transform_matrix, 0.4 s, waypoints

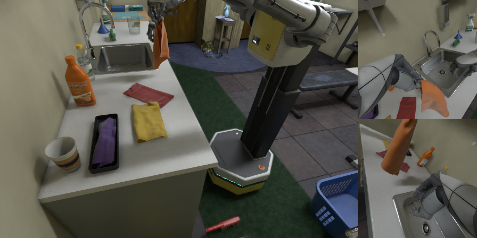R 601 -456 1082, 6 6 -100, 78 62 9, 28, tips 15 28 134, 25 72 136, 6 73 135, -11 73 131. L 632 -227 1264, -3 -31 -95, -92 38 -9, 0, tips 17 -44 136, 25 -57 137, 6 -54 135, -11 -51 131. Base. Camera 826 815 1505, -23 -72 -66, -96 28 3
right matrix: -0.625 0.778 0.063 0.601 0.781 0.622 0.057 -0.456 0.005 0.085 -0.996 1.082; gripper: 0.028; thumb: 0.015 0.028 0.134; index: 0.025 0.072 0.136; middle: 0.006 0.073 0.135; ring: -0.011 0.073 0.131
left matrix: -0.392 -0.919 -0.031 0.632 -0.870 0.382 -0.311 -0.227 0.298 -0.095 -0.950 1.264; gripper: 0.000; thumb: 0.017 -0.044 0.136; index: 0.025 -0.057 0.137; middle: 0.006 -0.054 0.135; ring: -0.011 -0.051 0.131
base: 0.000 0.000 0.000

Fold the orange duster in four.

right matrix: -0.625 0.778 0.064 0.601 0.781 0.622 0.058 -0.456 0.005 0.086 -0.996 1.082; gripper: 0.029; index: 0.025 0.073 0.135; middle: 0.007 0.073 0.135
left matrix: -0.275 -0.961 0.026 0.648 -0.956 0.271 -0.114 -0.196 0.102 -0.056 -0.993 1.271; thumb: 0.020 -0.069 0.126; index: 0.022 -0.041 0.131; middle: 0.006 -0.050 0.132; ring: -0.011 -0.052 0.131
